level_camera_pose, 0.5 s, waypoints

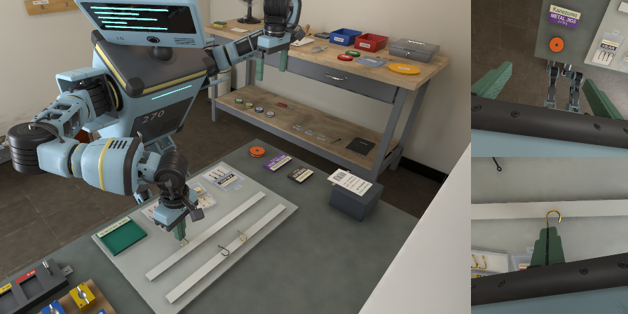R -132 643 560, 1 100 0, -54 0 -84, 1. L 128 370 1025, 0 100 0, -69 0 -72, 110. Base. Camera 687, 1 57 82, 100 -2 0
R467661390501600500446500416001 L532592506500600500431500428110 B500500500

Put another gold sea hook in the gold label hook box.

R470660401500600501542500409000 L532593506
